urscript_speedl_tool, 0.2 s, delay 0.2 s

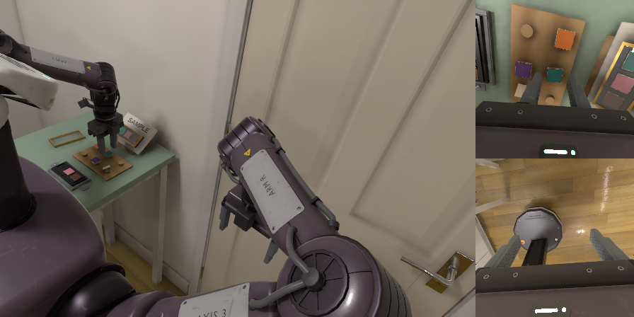R 113 566 450, 0 100 0, 79 0 -61, 110. L -328 754 931, 0 100 0, 48 0 88, 39. Base. Camera 1663, 10 61 78, 99 -17 0

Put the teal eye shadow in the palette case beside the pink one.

speedl(in_tool([0.000, 0.000, 0.000, 0.00, 0.00, 0.00]), a=5) # right
rq_move(0) # right
speedl(in_tool([0.003, 0.001, 0.013, 0.00, 0.00, 0.00]), a=5) # left
rq_move(164) # left
set_base([0.000, 0.000, 0.00])
